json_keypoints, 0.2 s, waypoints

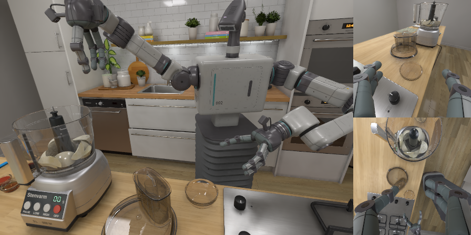R 450 -520 1356, -1 0 -100, -100 4 1, 55, tips 0 -36 145, 12 35 147, -12 35 146. L 481 -130 1071, 16 -91 -37, -99 -17 0, 126, tips 0 72 146, 12 -71 146, -12 -70 147. Camera 937 -325 1391, -93 4 -37, 5 100 -4
{"right": {"points": [450.4, -519.3, 1475.8, 487.0, -521.2, 1355.6, 412.6, -518.6, 1356.0], "thumb": [0.0, -36.3, 145.4], "index": [11.5, 35.3, 146.7], "middle": [-11.5, 35.3, 146.5]}, "left": {"points": [461.6, -19.9, 1115.4, 409.0, -142.1, 1070.5, 552.5, -117.1, 1070.6], "thumb": [0.0, 72.2, 145.6], "index": [11.5, -70.8, 146.5], "middle": [-11.5, -70.4, 146.6]}}

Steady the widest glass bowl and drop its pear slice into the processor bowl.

{"done": true}
